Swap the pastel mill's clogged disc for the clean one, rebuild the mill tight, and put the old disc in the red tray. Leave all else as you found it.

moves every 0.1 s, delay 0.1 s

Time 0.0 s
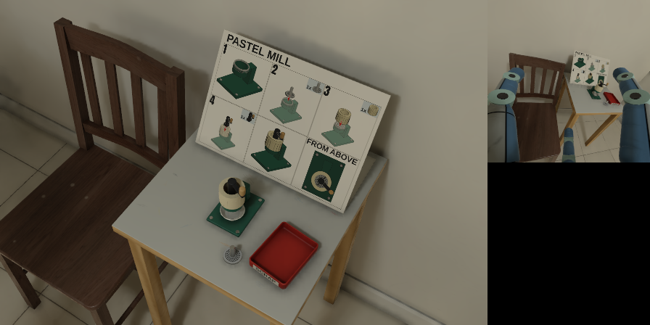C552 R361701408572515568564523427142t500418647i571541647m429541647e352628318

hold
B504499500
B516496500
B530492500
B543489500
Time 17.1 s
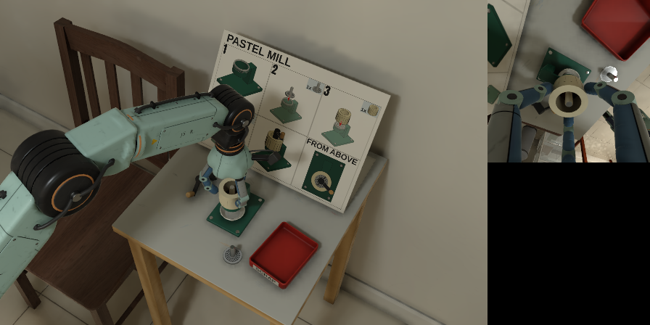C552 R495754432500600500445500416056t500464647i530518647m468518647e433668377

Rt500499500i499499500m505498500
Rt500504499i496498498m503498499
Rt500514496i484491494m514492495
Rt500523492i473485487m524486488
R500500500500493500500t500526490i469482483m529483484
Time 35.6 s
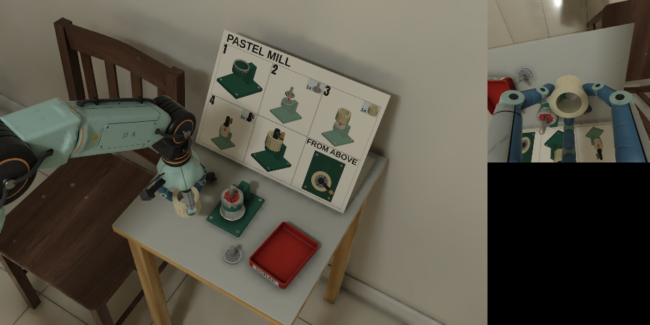C552 R470754424503600503475498597049t500467646i528516646m472516646e416648368

R489536497498523503500
R496527499500510501500
R499516499
R500508499500500500500
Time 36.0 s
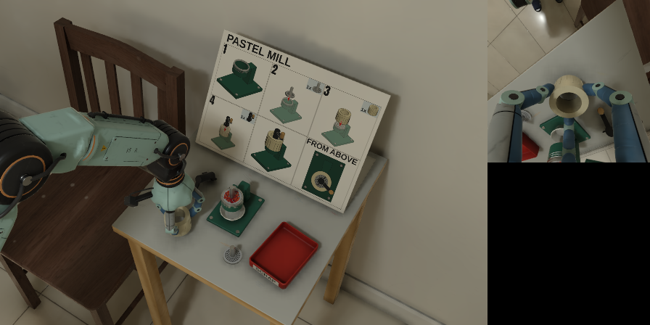C552 R465769423500600500512500599049t500467646i528516646m472516646e420653372

R500503500
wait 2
Rt500512496i484492494m517492494
Rt500499500i499500500m501500500
Rt500498500i502501500m498501500
Rt500496500i503502500m497502500
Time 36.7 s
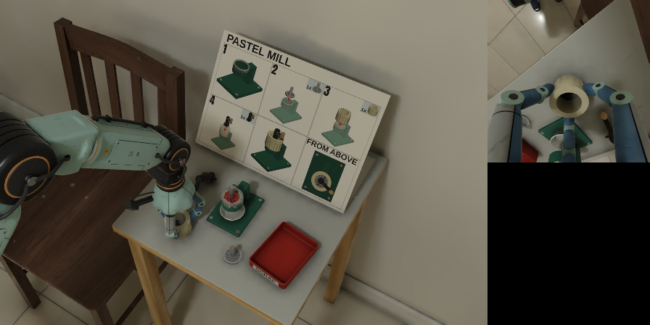C552 R465772423500600500512500599050t500467646i529516646m472517646e420654373

Rt500493500i507504500m493504500
Rt500492500i507504500m493504500
Rt500496500i505503500m495502500
Ri502501500
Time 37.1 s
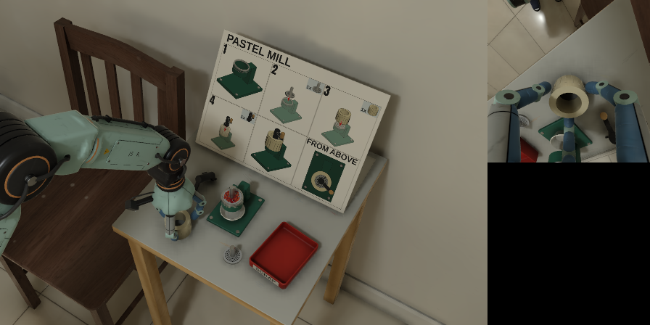C552 R465772423500600500512500599064t500460646i534519646m466520646e420654373

R500493500500501500500
R501481500501502499500
R504473501504510497500
R509473501508522493500
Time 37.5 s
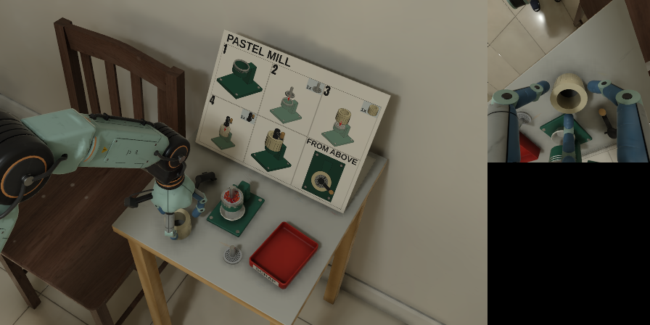C552 R465768423501600501513499599067t500458646i536520646m464521646e419652371

R513478501511530492500
R514482501514533492500
R515486501515533493500
R515488501516532495500
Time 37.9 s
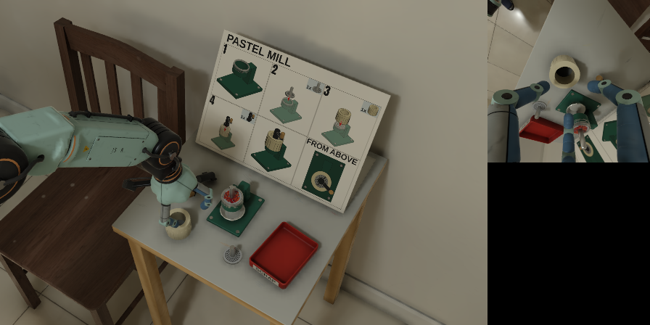C552 R470758424515598513551481584067t500458646i536520646m464521646e414645365

R515489502518533497500
R515489502519532498500
R515489502520531499500
R515490501522532500500
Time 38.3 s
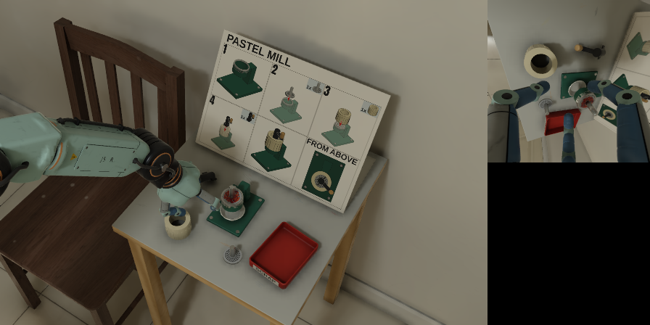C552 R477753425530592527582461543067t500458646i536520646m464521646e411641360

R515491501523531501500
R515491502524530503500
R516492502525529504500
R516493501526528505500
